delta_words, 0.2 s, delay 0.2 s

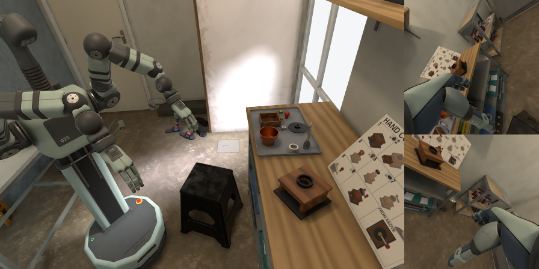R -282 502 474, 0 100 -1, 74 0 -67, 81, tips 13 -10 103, 18 89 104, 3 90 105, -11 90 102. L -144 565 800, 0 100 -1, -74 0 67, 81, tips 13 10 103, 18 -89 104, 3 -89 105, -11 -90 102. Base. Camera 780, -7 61 79, 99 12 0

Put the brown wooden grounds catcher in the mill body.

R right 3 down 5 near 9 tipaway 0 L right 3 down 2 near 8 tipaway 0 B576464536
